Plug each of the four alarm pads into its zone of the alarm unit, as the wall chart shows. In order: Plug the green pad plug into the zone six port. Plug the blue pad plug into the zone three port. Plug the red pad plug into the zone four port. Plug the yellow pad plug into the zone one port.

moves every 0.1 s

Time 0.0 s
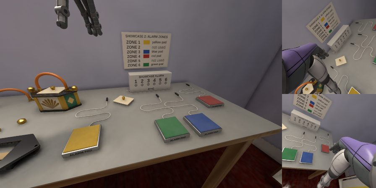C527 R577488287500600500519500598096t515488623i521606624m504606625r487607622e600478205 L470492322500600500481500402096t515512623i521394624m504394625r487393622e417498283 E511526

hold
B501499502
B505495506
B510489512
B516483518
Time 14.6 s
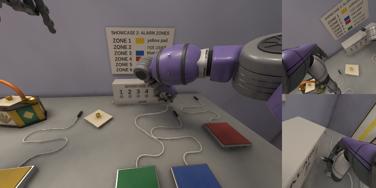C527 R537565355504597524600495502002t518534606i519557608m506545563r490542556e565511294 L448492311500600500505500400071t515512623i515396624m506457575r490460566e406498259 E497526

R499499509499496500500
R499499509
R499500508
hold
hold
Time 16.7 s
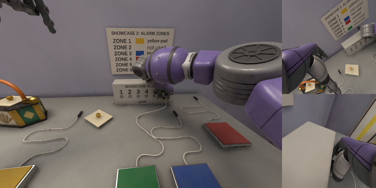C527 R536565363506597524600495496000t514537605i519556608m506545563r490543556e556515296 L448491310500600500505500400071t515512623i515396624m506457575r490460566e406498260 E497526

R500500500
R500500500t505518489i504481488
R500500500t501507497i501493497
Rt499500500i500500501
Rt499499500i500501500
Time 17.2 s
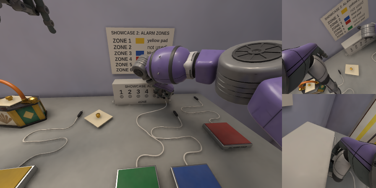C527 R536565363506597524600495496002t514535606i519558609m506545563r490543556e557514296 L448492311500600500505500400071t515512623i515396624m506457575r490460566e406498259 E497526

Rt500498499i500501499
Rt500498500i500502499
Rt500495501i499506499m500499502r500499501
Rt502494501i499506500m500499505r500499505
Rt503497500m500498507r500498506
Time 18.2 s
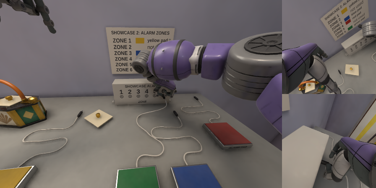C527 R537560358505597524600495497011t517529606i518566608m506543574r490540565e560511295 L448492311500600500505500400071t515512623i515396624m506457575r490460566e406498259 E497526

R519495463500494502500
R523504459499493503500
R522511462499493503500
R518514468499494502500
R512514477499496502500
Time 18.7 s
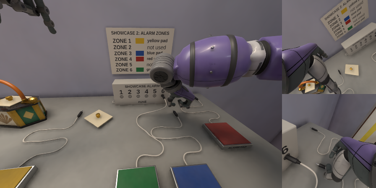C527 R547564339498597524600499510011t517529606i518566608m506543574r490540566e584507286 L448492311500600500505500400071t515512623i515396624m506457575r490460566e406498259 E497526

R507509488
hold
hold
hold
R499512506
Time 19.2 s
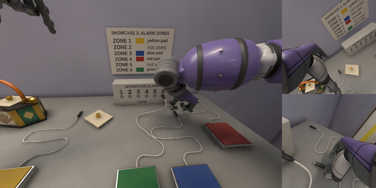C527 R549566337497597524599500510011t517529606i518566608m506543574r490540566e587508285 L448492311500600500505500400071t515512623i515396624m506457575r490460566e406498259 E497526

R499522512500499500500
R499523512
R499520508
R499517503
R500515501e496503503
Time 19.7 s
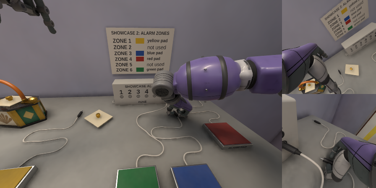C527 R548577342497597524599500511011t517529606i518566608m506543574r490540566e585513289 L448492311500600500505500400071t515512623i515396624m506457575r490460566e406498259 E497526

R500509500e499502501
Re499502501
Rt500504501i500496501
R500504500500500499500
Ri500495501
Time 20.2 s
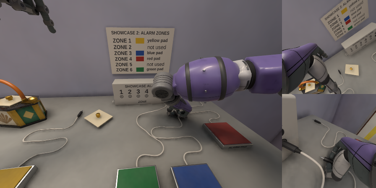C527 R548577342498597525599500511006t517532606i518563608m506543574r490540566e585513289 L448491310500600500505500400071t515512623i515396624m506457575r490460566e406498260 E497526

Ri500495500
Rt500502500i501495500
Rt500502500i501495500
Rt500503500i501495500
Rt500501500i500499499
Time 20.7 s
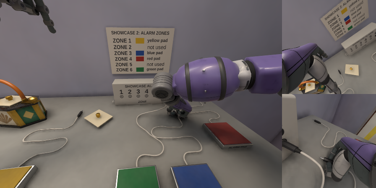C527 R548577342498597525599499511002t518533606i519557608m506543574r490540566e584513289 L448491310500600500505500400071t515512623i515396624m506457575r490460566e406498260 E497526

Rt500504498i500496497m500500498r500500498
Rt501507497i501493496m500500497r500500497
R500499500t501507497m500500497r500500497
R500490500t501507498i502492497m500500497r500500497
R497481501500500502500m500500497r500500497
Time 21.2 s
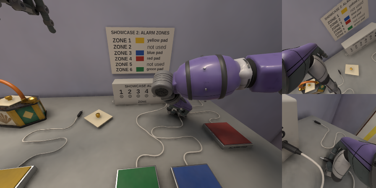C527 R548575342498597524599500511000t518535605i520556607m506543570r490540562e584512288 L448491310500600500505500400071t515512623i515396624m506457575r490460566e406498259 E497526

R492476501500500504500t500504499i500496499m500500497r500500497
R485476502499501506500t500503499i499497499m500500497r500500497
R476473505499502509500m500500497r500501497
R469475506498502511500m500500497
R464478507498502513500i501496497m500501498r500501499
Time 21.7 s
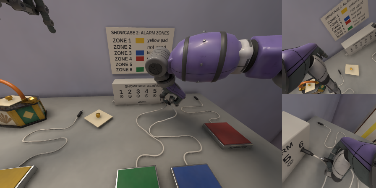C527 R535561344483596522598516508001t517534606i518557608m506543565r490541557e580508288 L448491310500600500505500400071t515512623i515396624m506457575r490460566e406498259 E497526

R462482507498502515500t501505498i501495497m500501498r500501499
R461485507499502516500t501506497i501494496
R460487507499503516500t501507497i501493497m500501499r500501499e482498504
R460489507498503516500t501508496i501492496r500501499
R461495507498502515500i502492496
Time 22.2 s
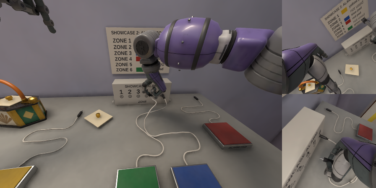C527 R512554348457588521590544502001t517535606i519556608m506545563r490543556e570507291 L448491310500600500505500400071t515512623i515396624m506457575r490460566e406498259 E497526

R465505507499502514500
R473513507499502511500t501509496i502491495
R485519507500501506500
R493522507t501508497i500492496
R498522507500500501500t501505498i500495498m500500499
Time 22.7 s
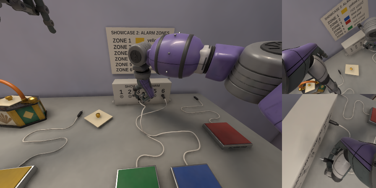C527 R502562352446582521583555500001t517535606i519556608m506545563r490543556e564514295 L448492310500600500505500400071t515512623i515396624m506457575r490460566e406498259 E497526

R500516505t501504498i500496498
Rm500500501
R500501500
R500500500
hold
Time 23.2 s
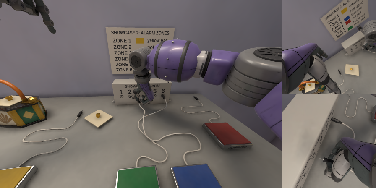C527 R502565353445581521583556500001t517535606i518557608m506545564r490543556e564516296 L448491310500600500505500400071t515512623i515396624m506457575r490460566e406498259 E497526

hold
hold
hold
hold
hold
R500499504501503500500
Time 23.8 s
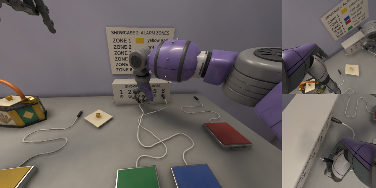C527 R502565353446581521583556500001t517535606i518557608m506545564r490543556e564516296 L448492310500600500505500400071t515512623i515396624m506457575r490460566e406498259 E497526

R500498509502506500500
R499498511
R499499509
R500500505
hold
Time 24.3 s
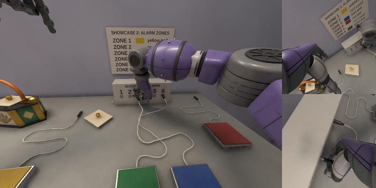C527 R502565357447581525583556497001t517535606i518557608m506545564r490543556e561517296 L448491310500600500505500400071t515512623i515396624m506457575r490460566e406498259 E497526

hold
R499500501t502507497i502492495m500499501r500500501
R499500502t502511495i502488493
R499501503t502512495m500500499
R499500506t502514493i500485491
R498498507499502500500t503516491i497483487r500500499
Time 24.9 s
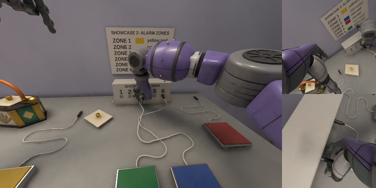C527 R501565358447581525583556496000t516536606i524556609m506545563r490543557e559517296 L448491310500600500505500400071t515512623i515396624m506457575r490460566e406498259 E497526

R497498507498504500500t505518489i499481485
R498499507497504500500t506521487i503479484
R499500508497504500500t506523485i504478483
R499500509t507523484i506477482
R499501510500502500500
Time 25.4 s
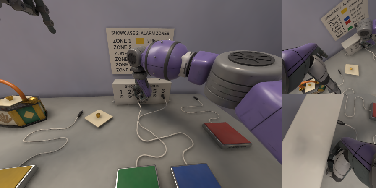C527 R501565360449582524583555488000t514537605i519557608m506545563r490543556e554518297 L448491310500600500505500400071t515512623i515396624m506457575r490460566e406498260 E497526

Rt507523484
hold
hold
hold
R499500505
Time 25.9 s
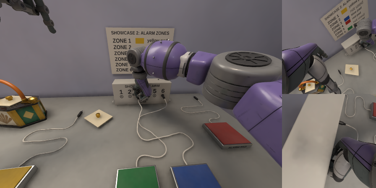C527 R501565361449582525583555488000t513538605i518557608m506545563r490543556e553518297 L448491310500600500505500400071t515512623i515396624m506457575r490460566e406498260 E497526

hold
R499500504
R499500500
R499500497
R499500496
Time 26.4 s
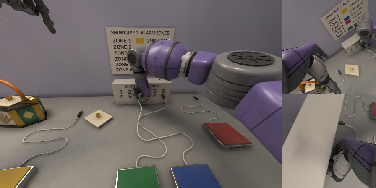C527 R501565361449582525582555488000t514537605i519557608m506545563r490543556e554518297 L448492310500600500505500400071t515512623i515396624m506457575r490460566e406498259 E497526

R499500496t504515491i503484490
Rt500503499i501497499
Rt499500500i499500500
Rt499499500i499501500
Rt499498499i499501499
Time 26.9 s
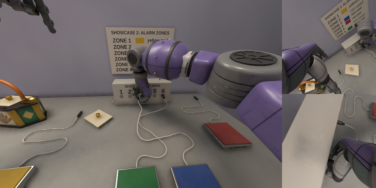C527 R501565360449582525582555488002t515535606i518559609m506545563r490543556e554517297 L448492310500600500505500400071t515512623i515396624m506457575r490460566e406498259 E497526

Rt499498499i500502499
Rt501494501i500505499m500499503r500499503
Rt502496501i499505499m500499507r500498506
Rt503498501m500498507r500498506
Ri500501500m500500506r500499506
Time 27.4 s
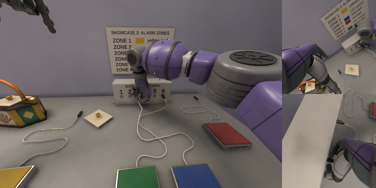C527 R501565360449582525583555488009t516530606i518565607m506543569r490541561e555518297 L448492310500600500505500400071t515512623i515396624m506457575r490460566e406498259 E497526

R503496498t502499500i500501500m500500504
R511487494m500501503r500500503
R520481490500499498500
R531482486500498495500
R539486483500498493500
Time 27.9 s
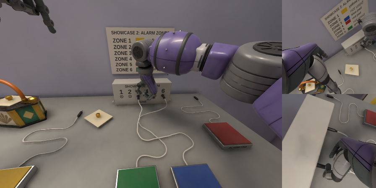C527 R509558356452584525585552489011t518529606i518566607m507544574r490540566e563513295 L448492310500600500505500400071t515512623i515396624m506457575r490460566e406498259 E497526

R544490485500498492500e535486488
R547492490500497491500
R548496497500497491500m500500501
R549501505500497490500
R549504513501497490500
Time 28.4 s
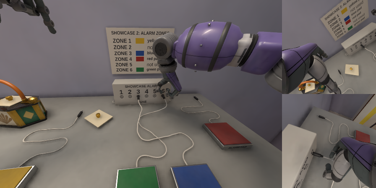C527 R535555352465591523592538494011t518529606i518566607m507544574r490540566e580509289 L448492311500600500505500400071t515512623i515396624m506457575r490460566e406498259 E497526

R547507517501498491500
R547508519501498491500
R546509521501497490500
R545509521501497490500
R546508521501498491500
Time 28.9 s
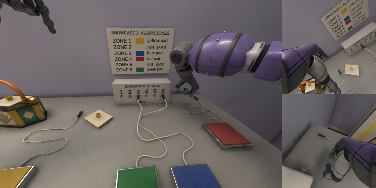C527 R562560362480595523598521500011t518529606i518566607m507544574r490540566e586513288 L448492311500600500505500400071t515512623i515396624m506457575r490460566e406498259 E497526

R546508520501498491500
R545509520501497491500e503505500
R544508520501497491500
R542507519502498491500
R534507516502498493500
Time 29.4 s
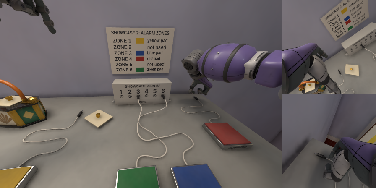C527 R587564373494597523600505504011t518529606i518566607m507544574r490540566e588516288 L448492311500600500505500400071t515512623i515396624m506457575r490460566e406498259 E497526

R525505512501499494500
R511502506
hold
R499500500
hold
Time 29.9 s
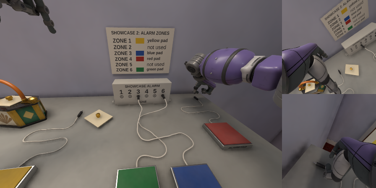C527 R593566376499597524600500505011t518529606i518566607m507544574r490540566e587518289 L448492311500600500505500400071t515512623i515396624m506457575r490460566e406498259 E497526

R500504502
R499515506500499500500
R499522509
R499522508
R499518506501500501500
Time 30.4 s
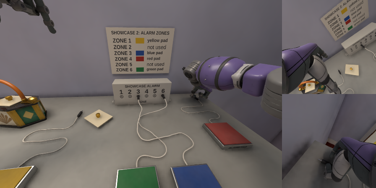C527 R593574379499597524600500506011t518529606i518566607m507544574r490540566e584523292 L448492311500600500505500400071t515512623i515396624m506457575r490460566e406498259 E497526

R500516503
R500512501
R500507500
hold
Rt500501501i500499501
Rt499504501i500496501
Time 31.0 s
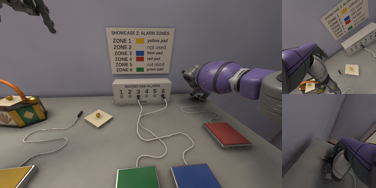C527 R593578380498597525600500506010t518530606i518565607m507544574r490540566e584525293 L448492311500600500505500400071t515512623i515396624m506457575r490460566e406498259 E497526

hold
Rt500504500i501495500
Ri501495500
Ri500495500
Rt500502501i500496501
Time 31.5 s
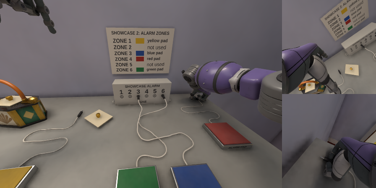C527 R593578380498597525600500506003t518534606i518558607m507544574r490540566e584525293 L448492311500600500505500400071t515512623i515396624m506457575r490460566e406498259 E497526

Rt500499500i500499500
Rt500502498i501497498m500500498r500500499
Rt500506496i501494496m500500497r500500497
R500502500t500508497i501493497m500500497
R499495499t500508497i501492497m500500497r500500497
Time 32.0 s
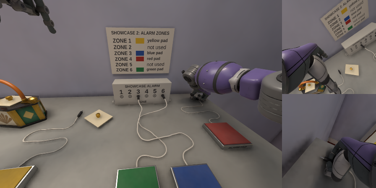C527 R593578380498597524600500506000t518535605i519557606m507544571r490540563e584525292 L448492311500600500505500400071t515512623i515396624m506457575r490460566e406498259 E497526

R498487498m500500497r500500497
R492482493500500501500t501505498i501494498m500500497
R484484487500500502500t501503499i501497499m500500497r500500497
R476485481500500503500m500500497
R470486476499501505500m500500497r500501497
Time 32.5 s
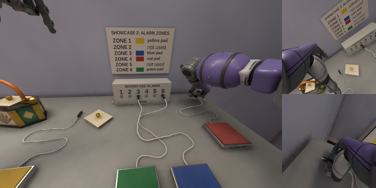C527 R584569373495597525600504506001t518535606i519557608m507544566r490541559e588520289 L448492311500600500505500400071t515512623i515396624m506457575r490460566e406498259 E497526

R467486474499501505500i500496498m500500497
R466486473499501505500t500505498i500495497
R465486473499501506500t501506498i501494497m500501498r500501499e503485493
R465486474498501506500t501507497i502493496
R464487476498500505500t501508497i502492496r500501499
